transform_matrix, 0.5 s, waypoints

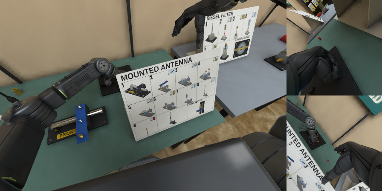R 439 -243 320, 0 1 -100, 91 42 0, 81, tips 13 -10 103, 18 89 104, 3 90 105, -11 90 102, -24 88 86. L 563 -22 4, 0 -1 -100, -17 99 -1, 4, tips 15 -26 89, 15 -50 90, 6 -36 57, -8 -34 52, -17 -33 47. Base. Head -14 55. Camera 123 -19 511, 56 -14 -82, -24 -97 0
right matrix: -0.424 0.906 -0.002 0.439 0.906 0.424 0.007 -0.243 0.007 0.001 -1.000 0.320; gripper: 0.081; thumb: 0.013 -0.010 0.103; index: 0.018 0.089 0.104; middle: 0.003 0.090 0.105; ring: -0.011 0.090 0.102; little: -0.024 0.088 0.086
left matrix: -0.985 -0.170 0.003 0.563 -0.170 0.985 -0.008 -0.022 -0.001 -0.008 -1.000 0.004; gripper: 0.004; thumb: 0.015 -0.026 0.089; index: 0.015 -0.050 0.090; middle: 0.006 -0.036 0.057; ring: -0.008 -0.034 0.052; little: -0.017 -0.033 0.047
base: 0.000 0.000 0.000
head: -0.243 0.958

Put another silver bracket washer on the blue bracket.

right matrix: -0.424 0.906 -0.003 0.440 0.906 0.424 0.007 -0.243 0.007 0.001 -1.000 0.320
left matrix: -0.984 -0.179 0.001 0.542 -0.179 0.984 0.003 -0.001 -0.002 0.003 -1.000 0.042; gripper: 0.000; thumb: 0.015 -0.029 0.088; index: 0.016 -0.047 0.089; middle: 0.006 -0.037 0.054; ring: -0.008 -0.034 0.049; little: -0.018 -0.034 0.044
